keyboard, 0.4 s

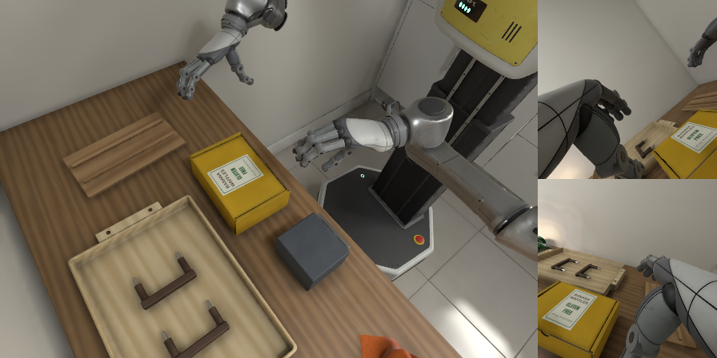R -71 574 617, 13 87 -48, -78 -21 -58, 104, tips 6 -39 115, 25 143 112, 7 142 112, -11 143 108. L 130 548 418, -65 74 -18, 71 67 20, 75, tips 11 -5 134, 25 -96 136, 6 -96 136, -12 -97 131. Base. Camera 751, 6 83 55, 100 -7 0

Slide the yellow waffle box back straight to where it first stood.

L> x1
